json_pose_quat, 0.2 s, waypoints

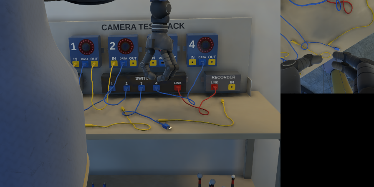R 695 -418 967, -12 7 -99, -72 -69 4, 26, tips 0 -25 159, 15 23 160, -15 23 160. Camera -501 -284 1294, 95 -5 -30, -6 -100 -3
{"arm": {"position": [0.695, -0.418, 0.967], "rotation": [0.008, -0.917, 0.394, 0.070], "gripper": 0.026, "thumb": [0.000, -0.025, 0.159], "index": [0.015, 0.023, 0.160], "middle": [-0.015, 0.023, 0.160]}}

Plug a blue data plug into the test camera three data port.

{"arm": {"position": [0.658, -0.429, 0.972], "rotation": [-0.005, -0.974, 0.216, 0.075], "middle": [-0.015, 0.024, 0.160]}}
